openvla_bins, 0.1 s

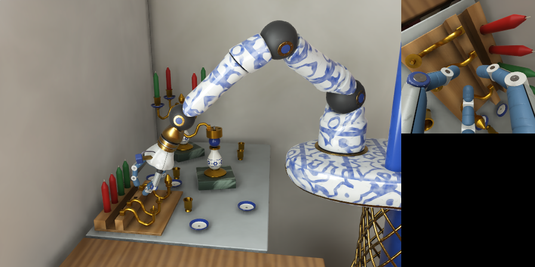R -168 158 1112, -47 81 36, -29 -52 80, 30, tips 0 -23 147, 20 11 146, -20 12 146. Base. Camera 1395, -3 -95 -30

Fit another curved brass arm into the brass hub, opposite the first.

128 129 128 128 128 129 54 128 128 128 128 128 128 128 128 128 128 128 128
